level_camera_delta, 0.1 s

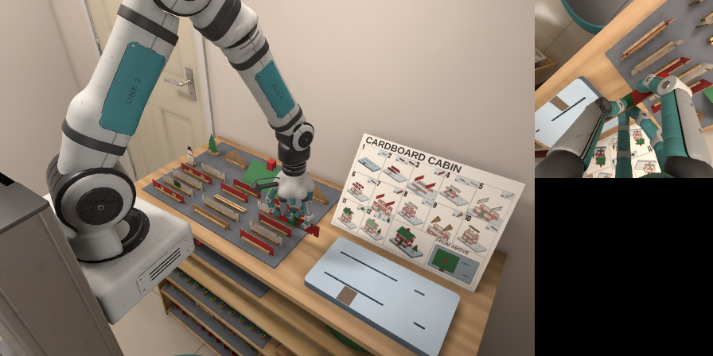R 62 638 703, 1 100 -1, 61 0 79, 2, tips 0 -5 146, 41 -13 147, 6 9 146, -6 9 146, -41 -13 147. Base. Camera 1577, -1 59 81, 100 1 0

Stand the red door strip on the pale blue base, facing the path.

R540506461498501499498t500511493i500500500m494493495r506493495l500500500 B500500500
